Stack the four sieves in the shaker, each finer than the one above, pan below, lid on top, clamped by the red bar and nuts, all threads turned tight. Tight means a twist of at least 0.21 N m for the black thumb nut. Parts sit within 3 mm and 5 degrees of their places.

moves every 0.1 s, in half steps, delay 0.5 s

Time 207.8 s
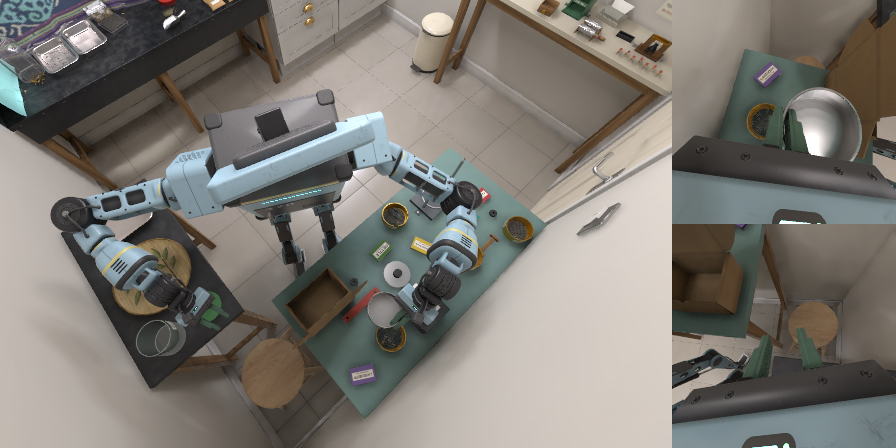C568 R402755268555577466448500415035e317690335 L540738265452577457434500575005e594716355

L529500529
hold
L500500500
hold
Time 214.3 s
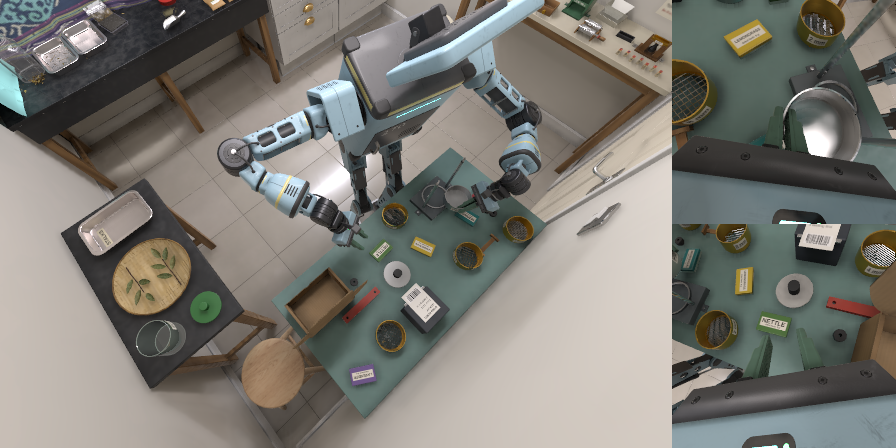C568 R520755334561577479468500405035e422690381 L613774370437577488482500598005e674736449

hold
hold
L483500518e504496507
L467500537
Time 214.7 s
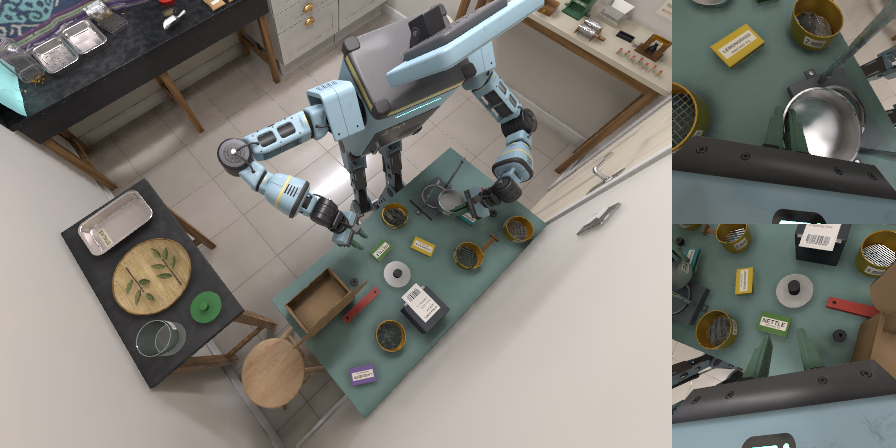C568 R520755334561577479468500405035e422690381 L608777369436577492488500599005e671738445

L458500545
L459502547
L467508537
L478516525
L491520511
L497520502
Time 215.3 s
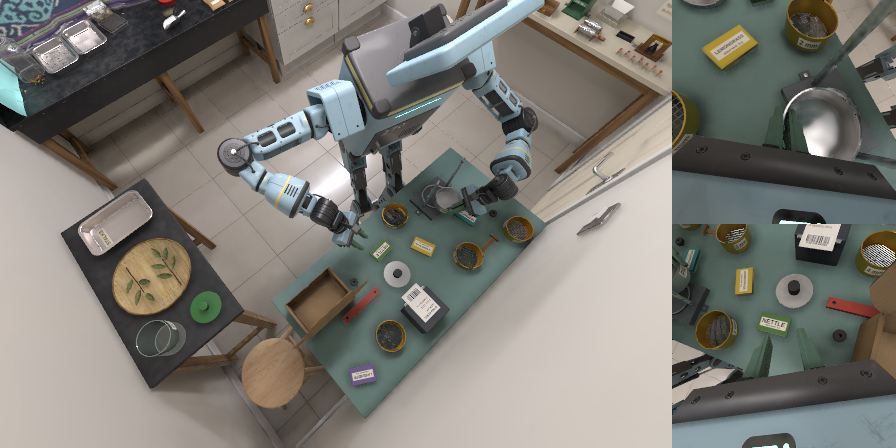C568 R520755334561577479468500405035e422690381 L605777373436577492488500599005e672738447

L500512500
hold
L500500500
hold
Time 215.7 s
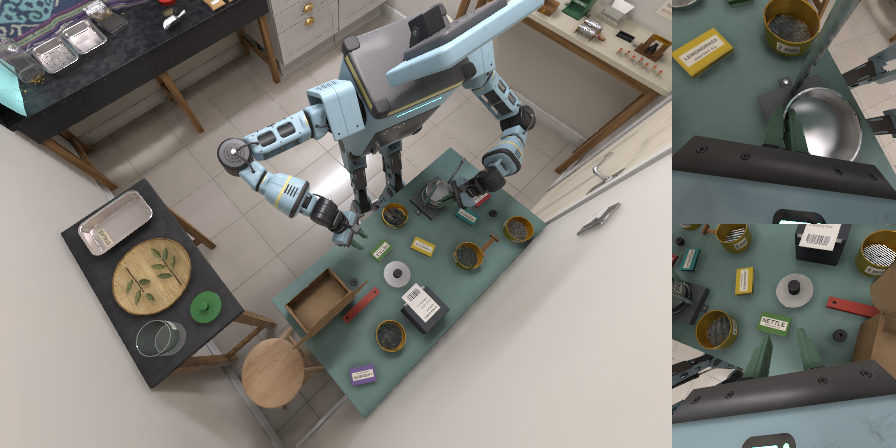C568 R520755334561577479468500405035e422690381 L597779381436577492488500599005e672740451

L500500500500500500523
hold
hold
hold
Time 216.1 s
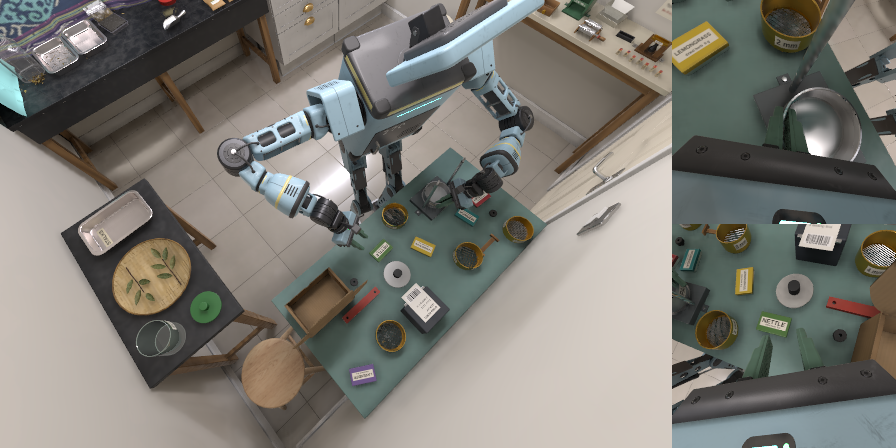C568 R520755334561577479468500405035e422690381 L597782381436577492488500599005e672741451

L503496501
L518472502
L536446503500498500500
L558444497500488500500
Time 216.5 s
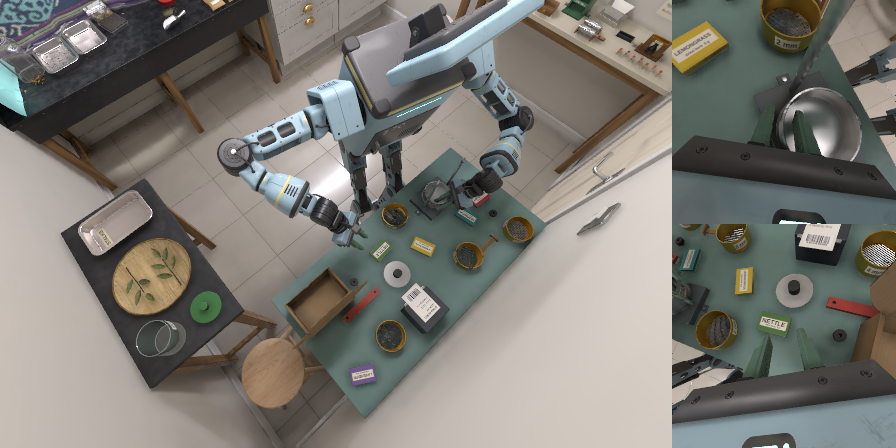C568 R520755334561577479468500405035e422690381 L597782381436577492488500599028e672741451

L573458490502478499500
L574480481500470500500
L569498477501464502500
L569508477501462502500
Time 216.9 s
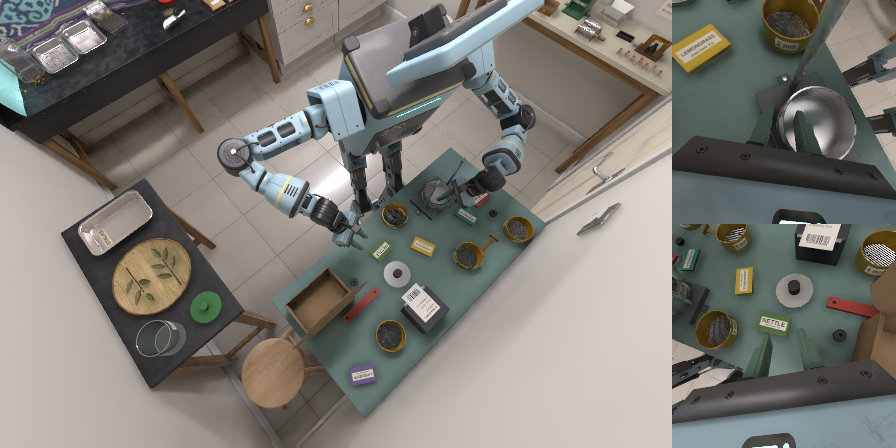C568 R520755334561577479468500405035e422690381 L600778381436577492488500599028e673740452

L571506476500462500500
L572506478500462500500
L571506476499462498500
L571506476500462500500
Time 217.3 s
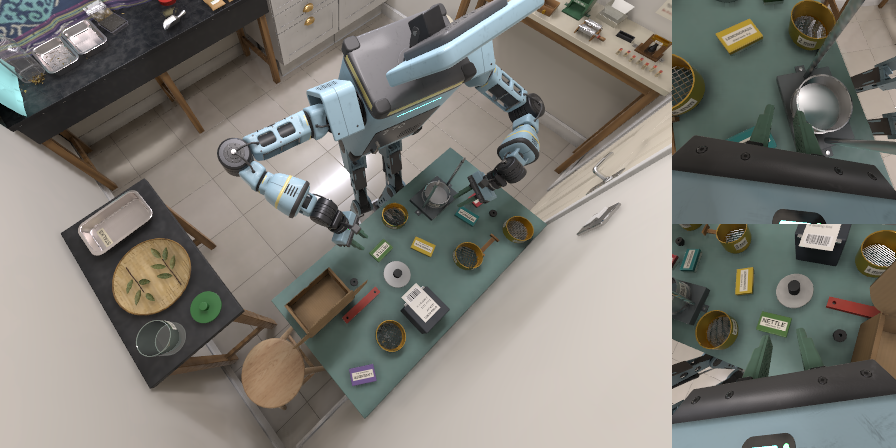C568 R520755334561577479468500405035e422690381 L615770379439577481470500595028e679734458

L572506478500462500500
L573506480500462500500
L570508479500462500500
L574508477500462500500
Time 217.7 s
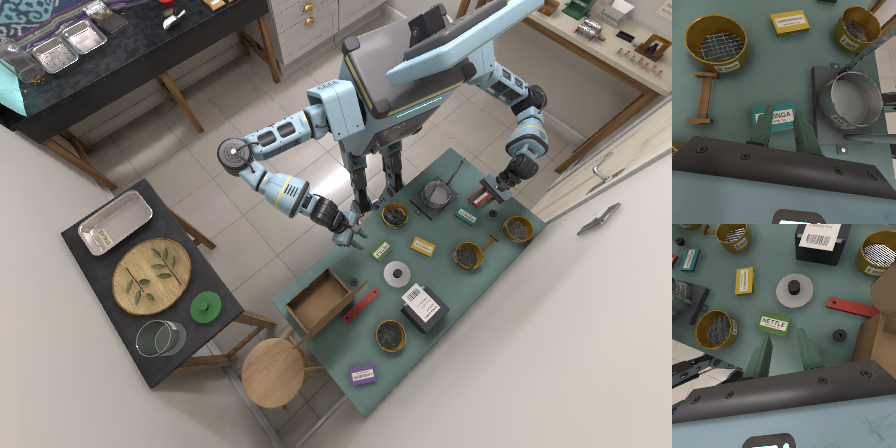C568 R520755334561577479468500405035e422690381 L630772374447577464444500583028e682731466

L572506478499462498500
L570504482499464498500
L562504485500468500500
L543504488500478500500
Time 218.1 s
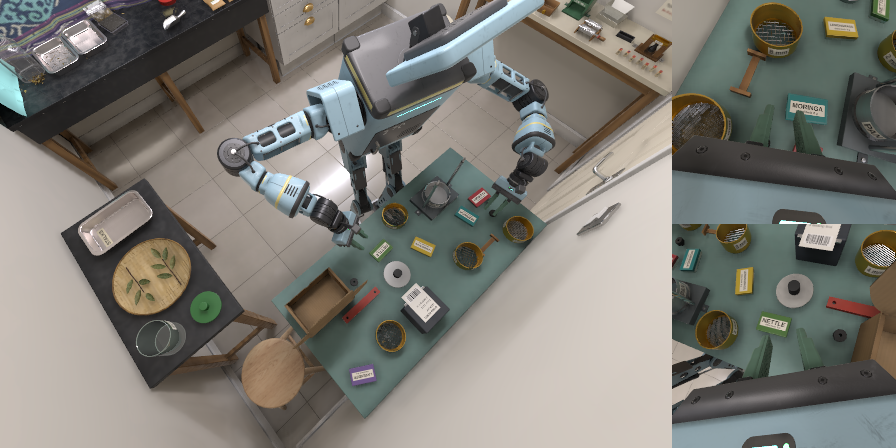C568 R520755334561577479468500405035e422690381 L646773369459577451423499564028e683730471

L519502492500490500500
hold
hold
hold
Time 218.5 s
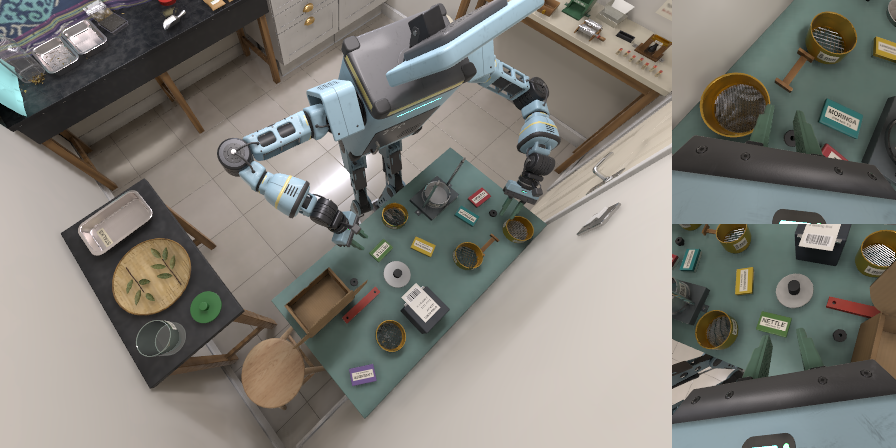C568 R520755334561577479468500405035e422690381 L662774364474577441408500540028e684729473

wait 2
L494516492499498498500
L490534482
L487542477
L493538478
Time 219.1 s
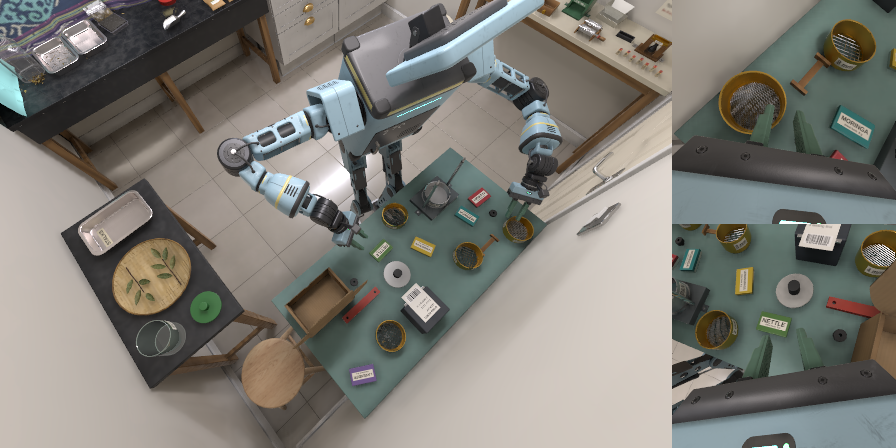C568 R520755334561577479468500405035e422690381 L666775363478577440406499533028e683729473

L493534483
L495528486e494510484
L497518492e498502489
hold
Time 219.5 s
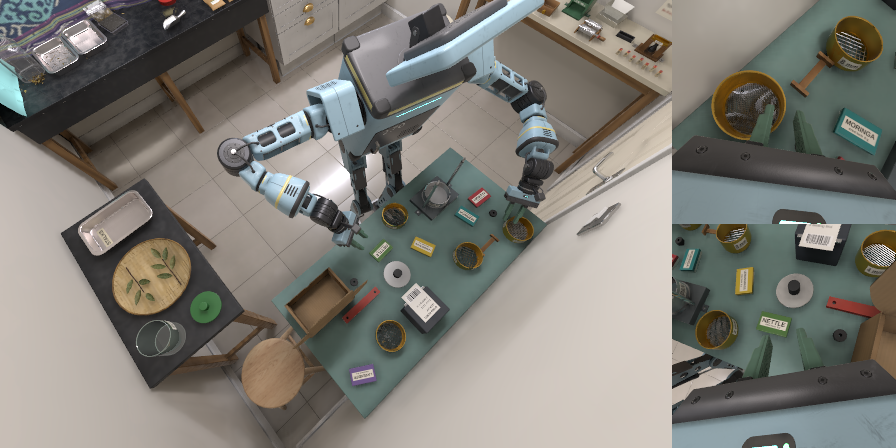C568 R520755334561577479468500405035e422690381 L664780361479577439405500532028e682731471

hold
L500500500500500500472
hold
hold
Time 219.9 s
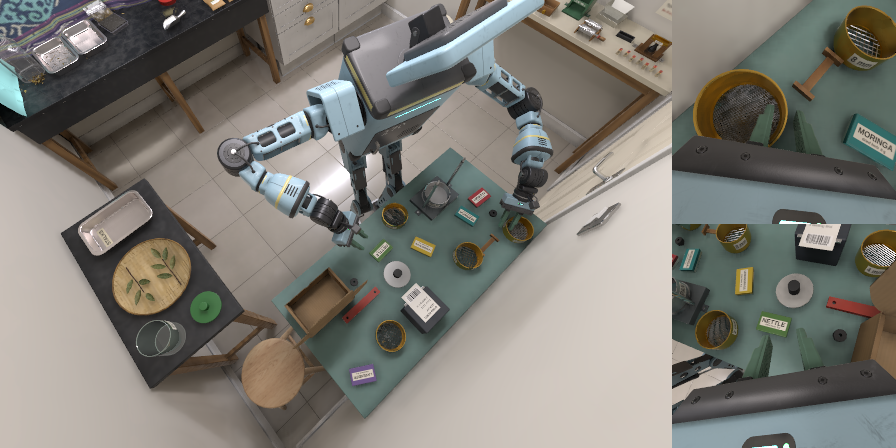C568 R520755334561577479468500405035e422690381 L663787357479577439405500533028e680735467

L500500500
hold
hold
hold
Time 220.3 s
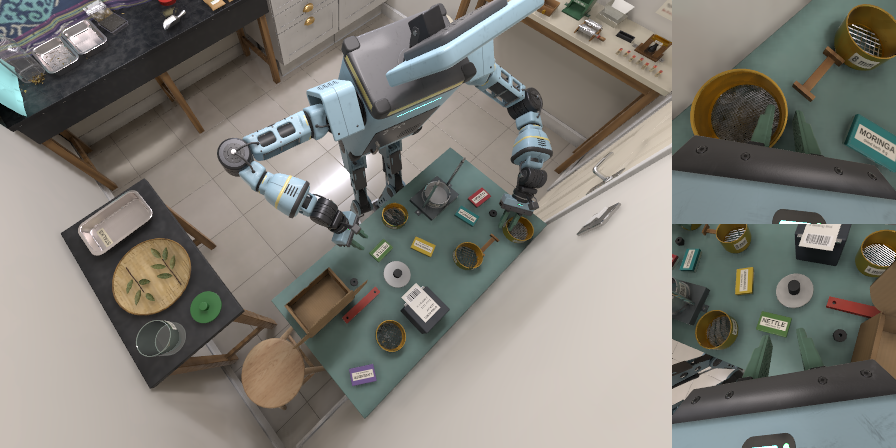C568 R520755334561577479468500405035e422690381 L663787357479577439405500532019e680735467

hold
L499468503
L496434508
L487412528
L475414553
L471418568
L467428573
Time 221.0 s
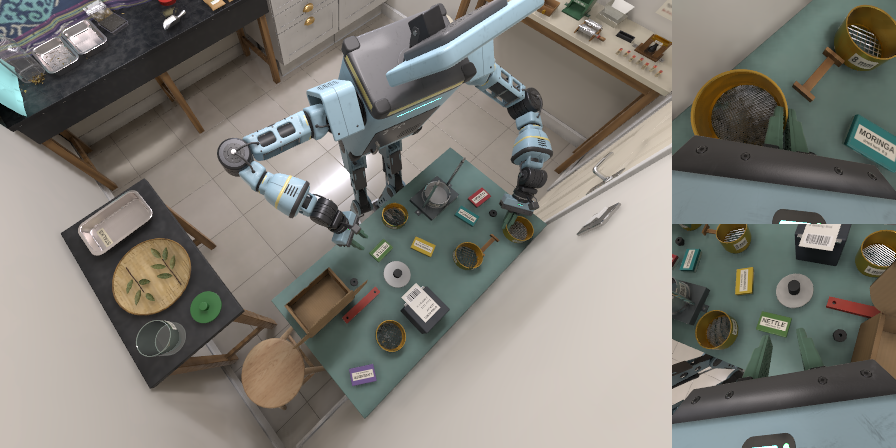C568 R520755334561577479468500405035e422690381 L663787357479577439405500533005e680735467

L468438567
L474452554
L486472529
hold
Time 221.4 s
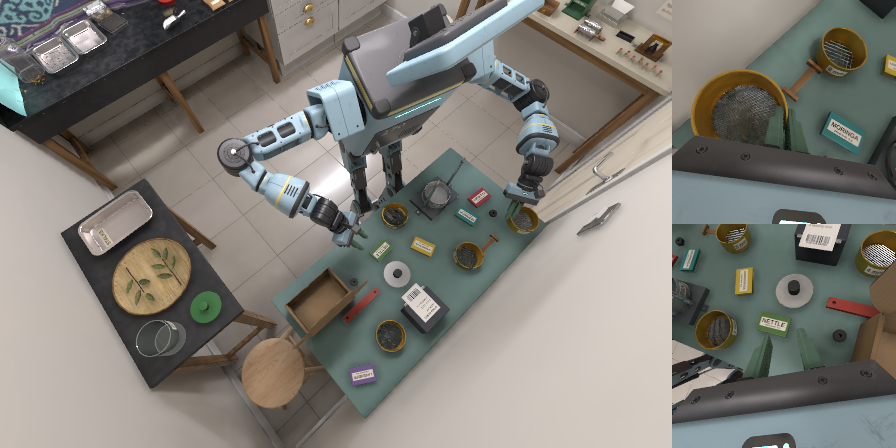C568 R520755334561577479468500405035e422690381 L660770363480577439405501532005e684728473

L500500500
hold
B499500501
B493498506
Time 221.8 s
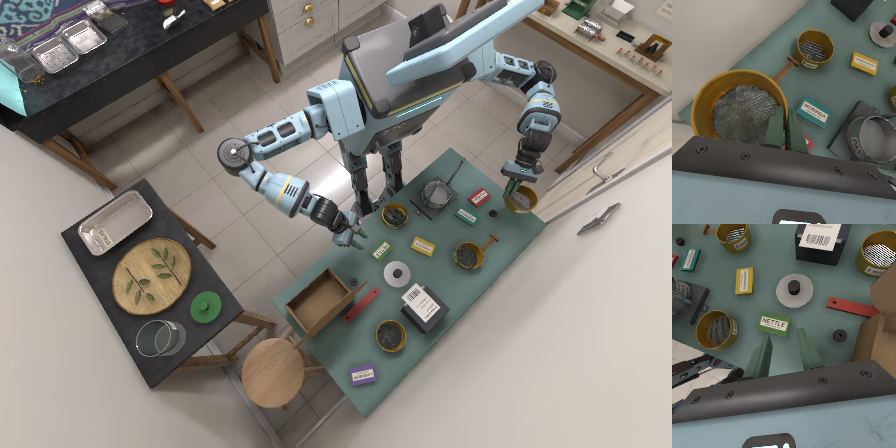C568 R520755334561577479468500405035e422690381 L654756377480577439405501532005e687719484

B482493514
B469486524
B457481533
B449478540
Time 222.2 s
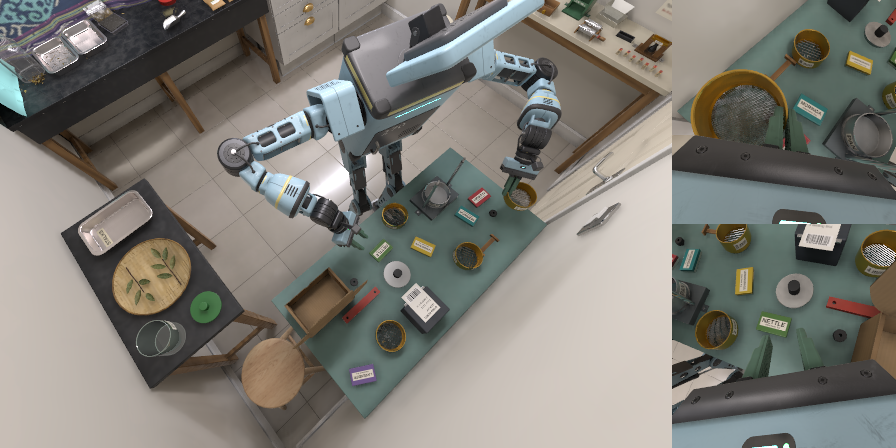C568 R520755334561577479468500405035e422690381 L653755378479577439405500532005e687718485

B446476543
B446475544
B449477541
B455480536
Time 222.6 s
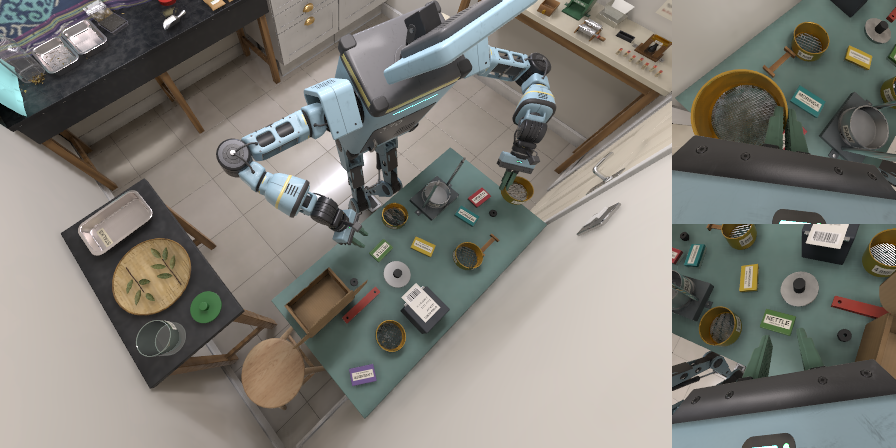C568 R520756337561577482472500404035e419691381 L651756387481577439404500529005e680718496

B464484529
B475489520
B488495510
hold
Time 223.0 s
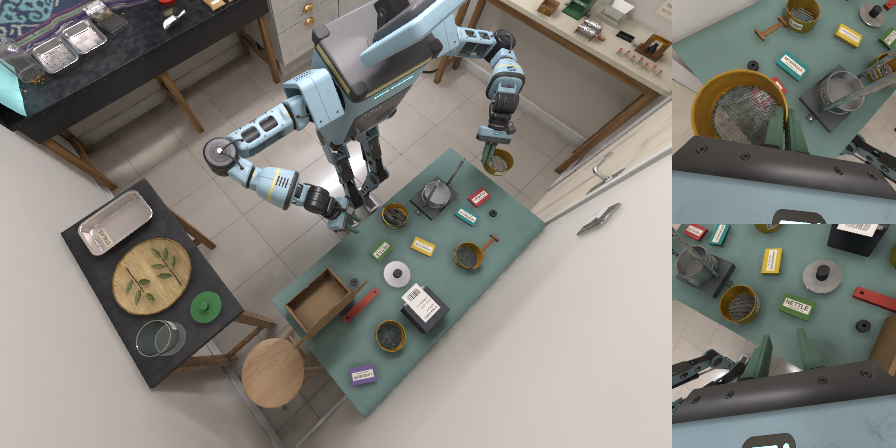C568 R514755351563577489484500401035e410690381 L639755417490576436401500516005e654718528

hold
hold
hold
hold
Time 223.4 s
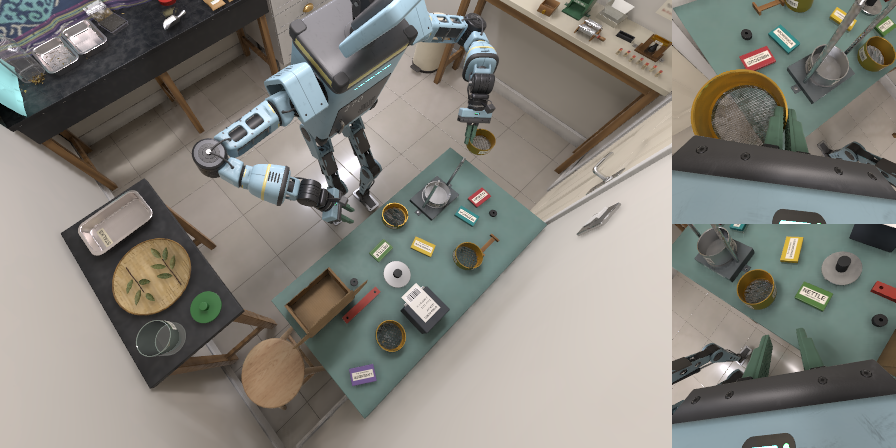C568 R509755360564576495493499400035e403690380 L627755437496576436400501507005e633718549

hold
hold
hold
hold
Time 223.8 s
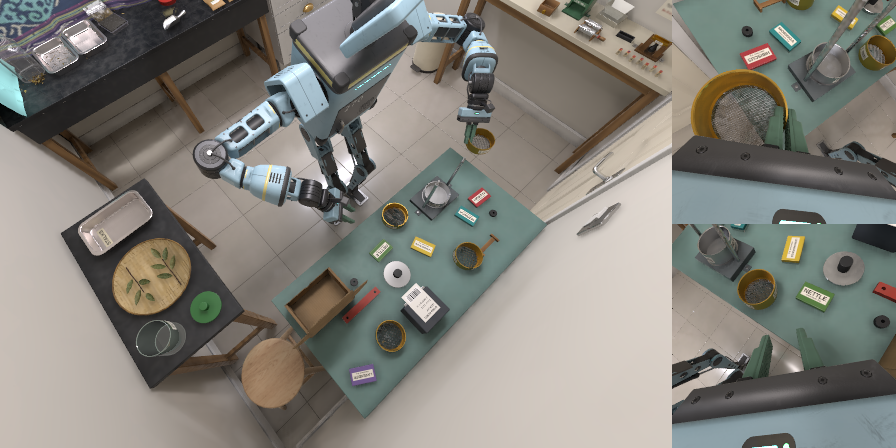C568 R511755359564577496493500400035e403690380 L628756437496577436400500507005e633718549

L466498492500502500500
L428500483500506500500
L405500477499508498500
L396500474500508500500
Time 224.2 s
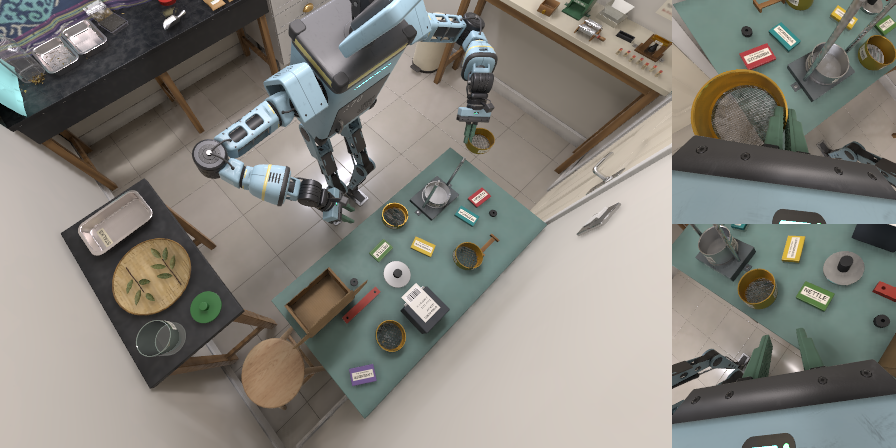C568 R510755360564577496493500400035e403690380 L627755437496577436400500507005e633718550

L392504469500508500500
L396510459500510500500
L403520449500510500500e486556408
L413528438500510500500e478552404
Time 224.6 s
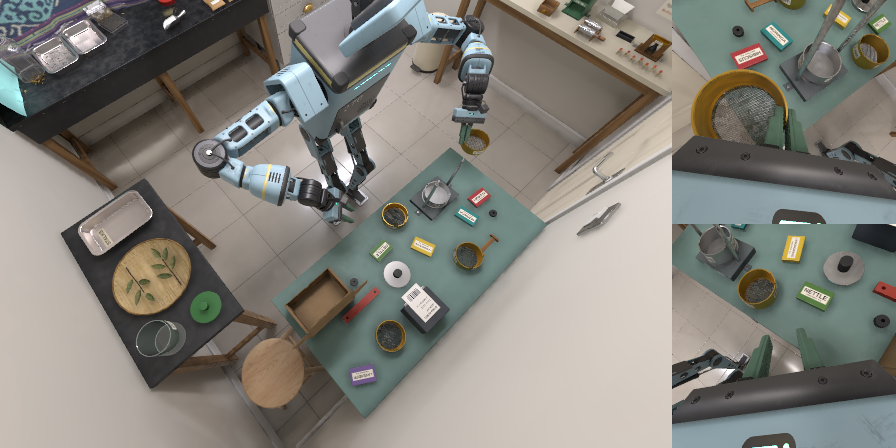C568 R510755360564577495493500400035e403690380 L620755436494577436400500509005e633720547

L425538428500510500500e468550406
L437542424500508500500e464544414
L452540436500506500500e469534432
L466530450500504500500
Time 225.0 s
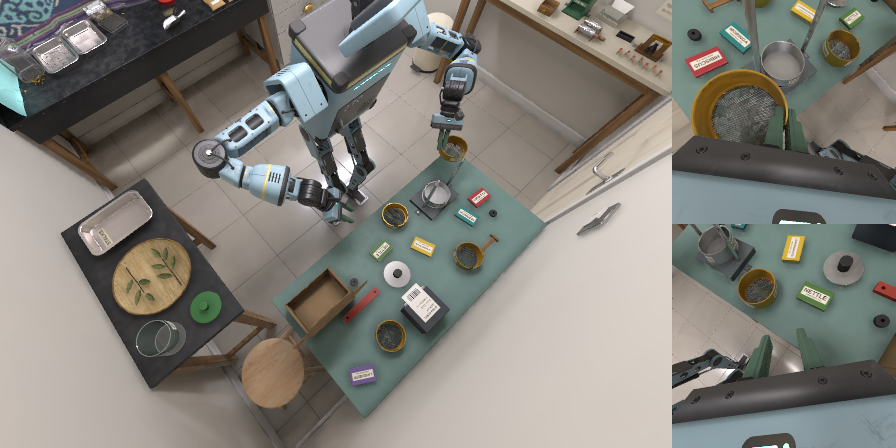C568 R510755360564577495493500400035e403690380 L597757428490577436401500515005e632732533

L483516471
L492508488497502499500
hold
L500500500500500500500
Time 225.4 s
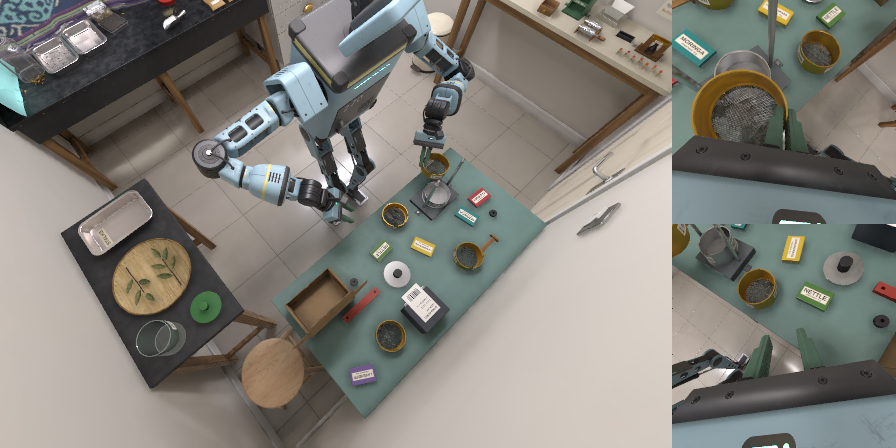C568 R510755360564577495493500400035e403690380 L580764413486577438402500522005e625742512

hold
hold
hold
L518500483
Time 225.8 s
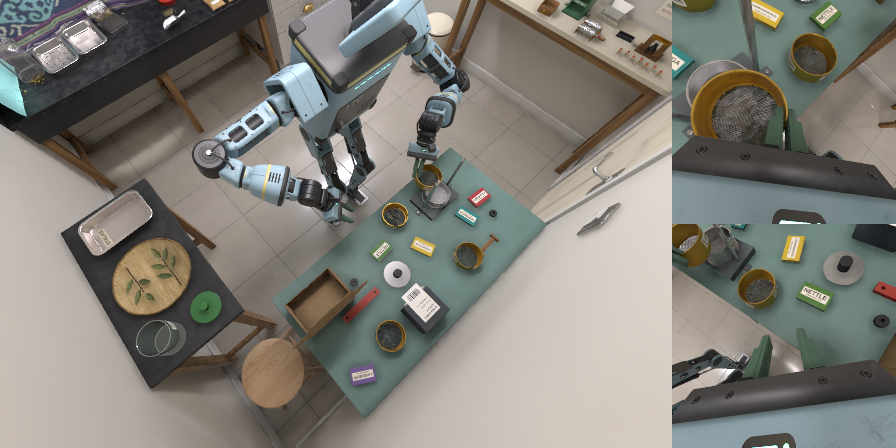C568 R510755360564577496494500400035e403690380 L575769406484576437403500524005e621746505

L533500463
L541500453
L539502454
L531510467
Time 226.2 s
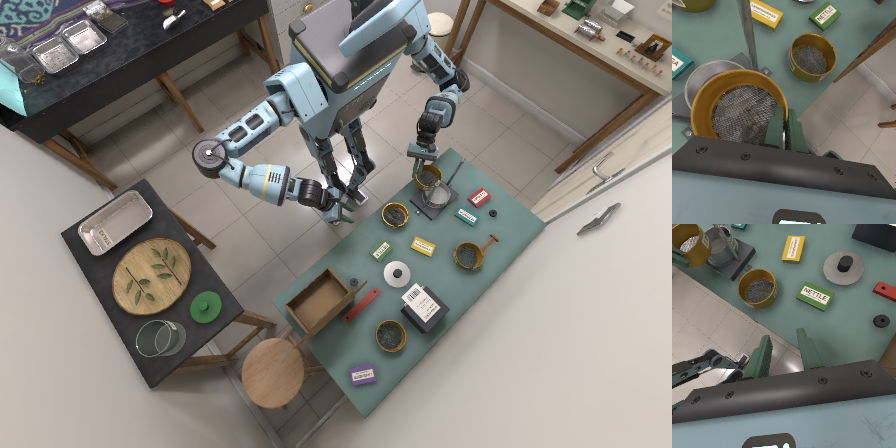C568 R510755360564577496493500400035e403690380 L575769406484576438403500524005e621746505

L520516479
L509520489
L502518496
L502512499
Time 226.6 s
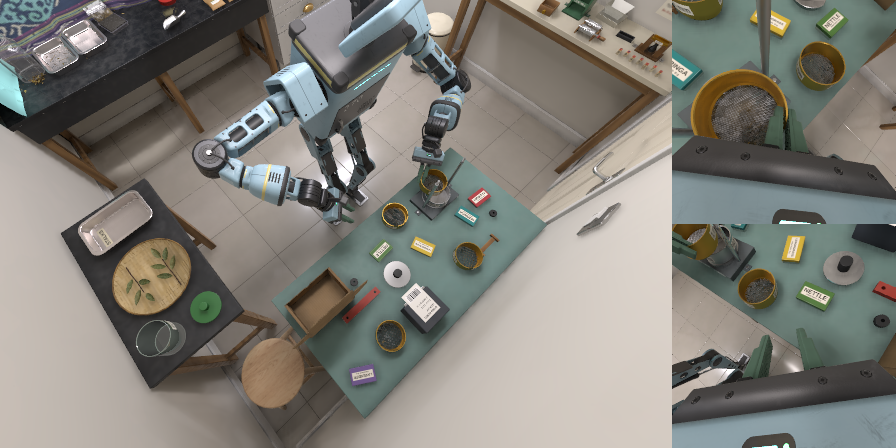C568 R510755360564577495493500400035e403690380 L581769400484577438403500524005e622744502

hold
hold
hold
L498500501500500500523
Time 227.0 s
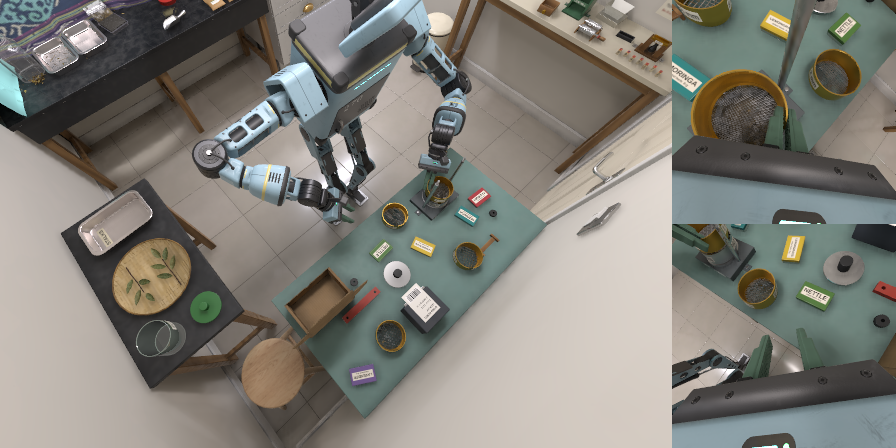C568 R510755360564577496493500400035e403690380 L585772394484576438403500524005e621744499

hold
L501500502
hold
R516508509 L503486508
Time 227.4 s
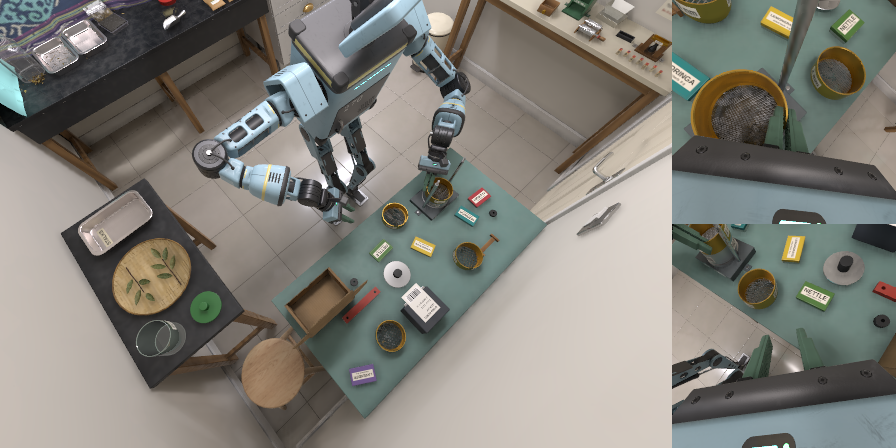C568 R510755360564577496493500400035e403690380 L586774394484576438403500524005e621744500

R541520525501498502500 L507460524
R565530539499496503497 L516442542
R577536547499494503500 L527436559500498500503
R584538550499496503500 L544444569500494500505
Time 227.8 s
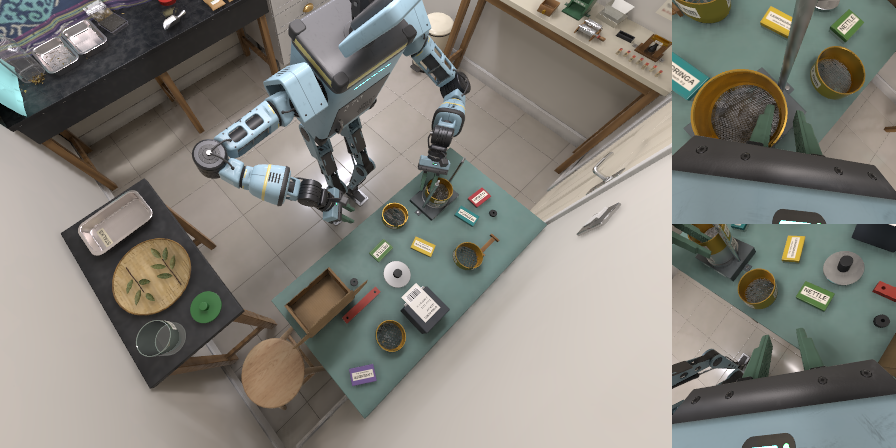C568 R510755360564577496493500400035e403690380 L586774394484576437403500524028e621744500

R584540550499496503500 L561458572500492500500e535460577
R582540551499496503500 L575474565500492500500
R582540551501496504500 L590482551500490500500
R576536545499496503497e587568490 L598490535503490501500
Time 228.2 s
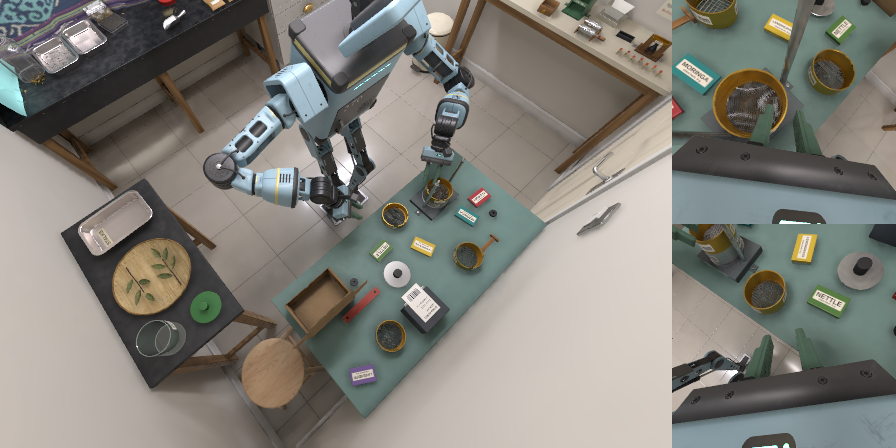C568 R520760366563577497496500400032e408700375 L588765401485576437403500524028e624742503

R563530537501496502500 L605496523503490501500
R544522526501496502500 L606498518500490500500
R523512516 L607500515500490500500
R507504507 L598500513500492500500
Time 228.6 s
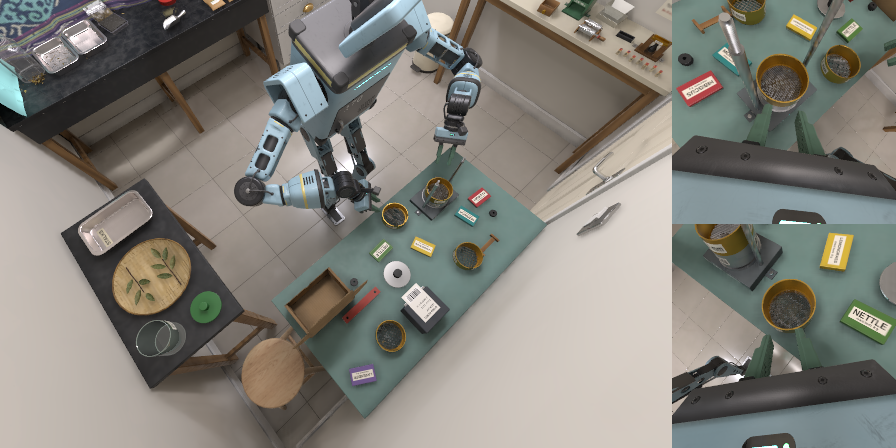C568 R538769377561579499499500400032e426721368 L602756415489576436402500518033e632734519

L582498510499494498500
L556500508499494498500
L526500502
hold
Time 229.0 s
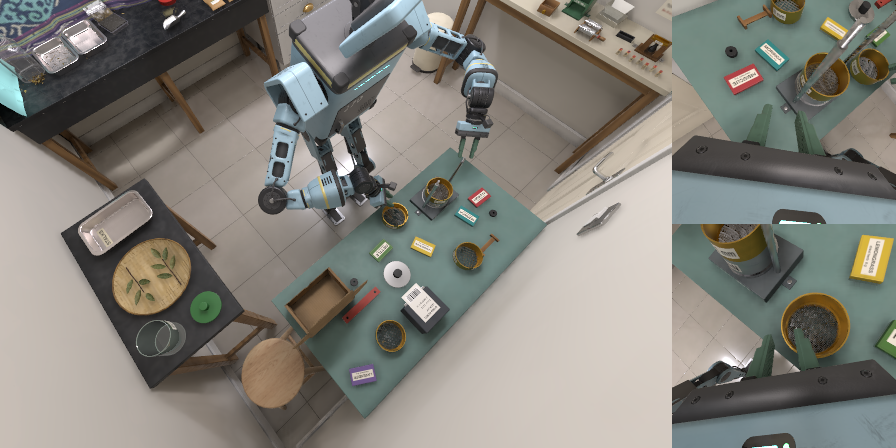C568 R551775384560580501502500400029e442734367 L625755421493577436401500510033e634727531

hold
hold
R512522499
R523546499
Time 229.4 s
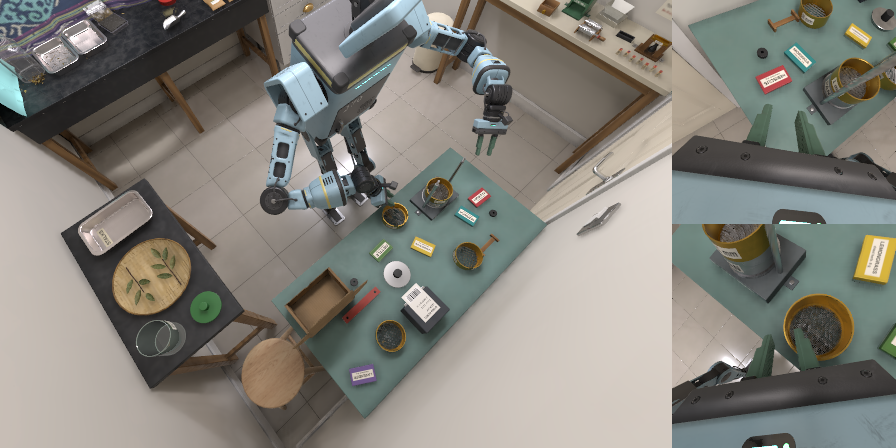C568 R551775384560580501502500400029e443734367 L641755423497576436400500506033e635725534

R526550499
R521540498
R510524501
hold
hold
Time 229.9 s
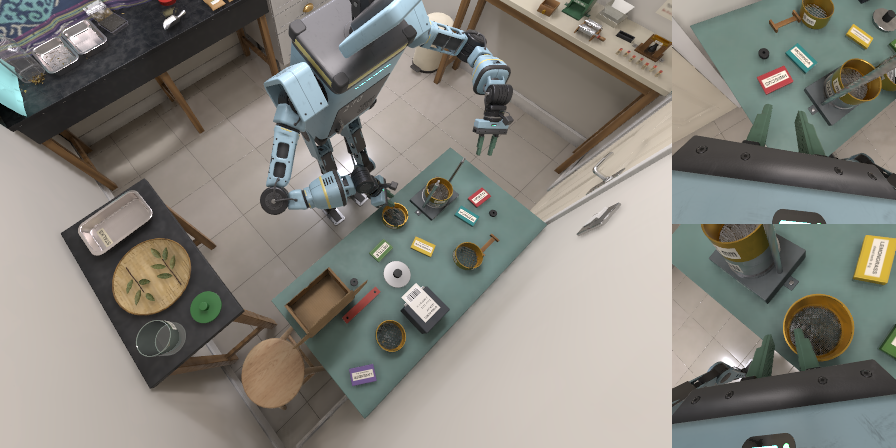C568 R552777384560580501502500400029e444735367 L641755423497576436400501505033e635724534

R500500500500500500471
hold
hold
hold
